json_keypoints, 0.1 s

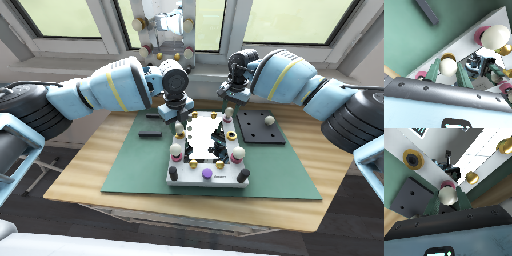R 657 -128 91, 0 0 -100, 54 84 0, 39. L 549 79 89, 0 0 -100, 67 -74 0, 38. Base. Camera 221 5 459, 67 5 -74, 7 -100 0
{"right": {"points": [657.9, -127.7, 210.5, 641.5, -152.5, 90.6, 673.2, -103.2, 90.4]}, "left": {"points": [550.0, 78.9, 208.9, 569.0, 57.2, 88.8, 529.8, 100.2, 88.9]}, "base": [0.0, 0.0, 0.000]}

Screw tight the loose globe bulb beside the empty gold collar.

{"right": {"points": [657.9, -127.8, 210.5, 638.3, -148.1, 90.6, 676.4, -107.7, 90.4]}, "left": {"points": [548.9, 79.8, 207.9, 556.6, 52.9, 87.9, 541.9, 106.5, 87.8]}}
